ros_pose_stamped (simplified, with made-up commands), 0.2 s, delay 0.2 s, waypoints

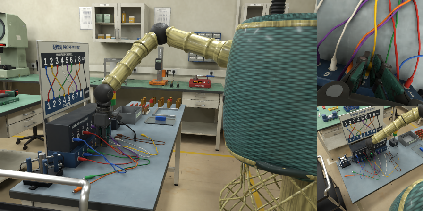R 723 -67 59, 4 1 -100, -4 100 1, 11. Base. Camera 256 945 492, 19 -95 -22, -98 -21 3
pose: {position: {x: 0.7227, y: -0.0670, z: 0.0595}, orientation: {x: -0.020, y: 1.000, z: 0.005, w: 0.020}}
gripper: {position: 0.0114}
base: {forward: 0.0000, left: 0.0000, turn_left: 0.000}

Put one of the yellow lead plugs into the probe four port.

pose: {position: {x: 0.7235, y: -0.0668, z: 0.0433}, orientation: {x: -0.020, y: 1.000, z: 0.005, w: 0.024}}
gripper: {position: 0.0002}
